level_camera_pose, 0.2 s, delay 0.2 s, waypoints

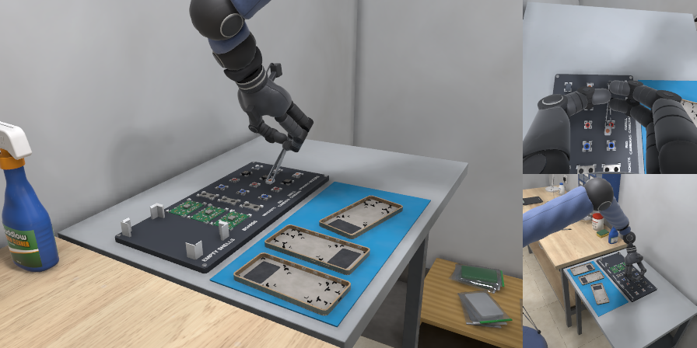R 44 310 980, 36 82 45, 80 -3 -59, 0, tips 0 -10 159, 15 8 160, -15 10 160. Base. Camera 407, -1 36 93, 100 4 0
R511578495536582545580497441000t500500500i500500500m500500500 B500500500

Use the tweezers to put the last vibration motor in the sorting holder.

R506578515536582545580497440000t500508495i500495497m500494497
